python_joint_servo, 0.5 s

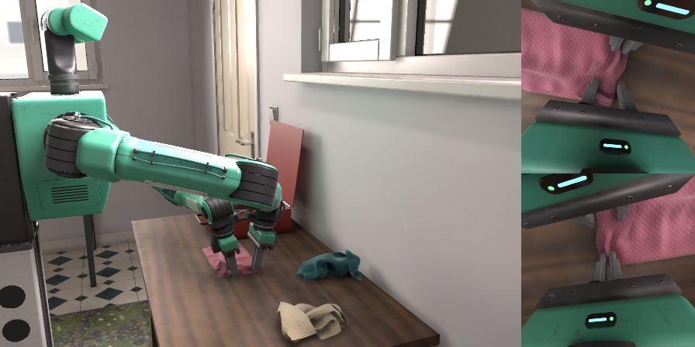R joints 78 24 -106 88 91 -72 -116, 542 -83 17, -21 2 -98, 0 100 2, 6. L joints 49 6 -81 97 37 -100 83, 471 -76 16, 20 7 -98, 2 -100 -7, 36. Torso joints 686. Base. Camera 131 -1332 618, 32 92 -23, 94 -33 -2
right.servo_j([1.357, 0.423, -1.855, 1.540, 1.582, -1.263, -2.030])
right.gripper.move(0.006)
left.servo_j([0.853, 0.112, -1.407, 1.692, 0.646, -1.749, 1.453])
left.gripper.move(0.036)
torso.move(0.686)
base.move(0.000, 0.000, 0.000)

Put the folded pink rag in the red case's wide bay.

right.servo_j([1.355, 0.409, -1.851, 1.529, 1.584, -1.266, -2.026])
right.gripper.move(0.007)
left.servo_j([0.850, 0.129, -1.406, 1.699, 0.651, -1.749, 1.444])
left.gripper.move(0.027)
